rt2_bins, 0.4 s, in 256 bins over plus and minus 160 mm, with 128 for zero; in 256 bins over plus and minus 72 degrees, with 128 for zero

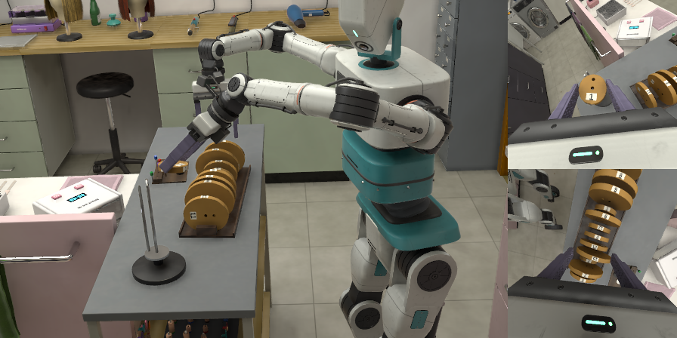R 445 -314 186, 2 11 -99, 99 -15 0, 92. L 619 75 301, 66 -24 -71, -53 -82 -22, 66. Base. Camera 725 1530 994, -18 -88 -45, -97 23 -6

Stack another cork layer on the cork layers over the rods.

0 119 93 111 118 129 111 71 128 128 128 110 136 147 147 128 128 128
